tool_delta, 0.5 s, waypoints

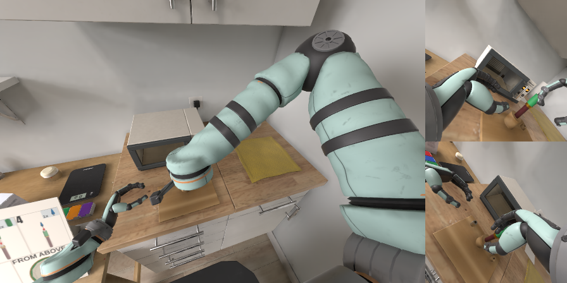R -99 384 251, -1 100 2, -53 -2 85, 30, tips 13 18 104, 20 60 105, 6 60 105. L -215 423 235, 84 7 54, 54 0 -84, 33, tips 13 -16 105, 17 -62 106, 4 -62 106. Base. Camera 673, 2 66 75, 100 -2 0

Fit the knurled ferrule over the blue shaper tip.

R533576600498500509501t500500500i500500500m500500500 L500500500500500500499t500500500i500500500m500500500 B500500500
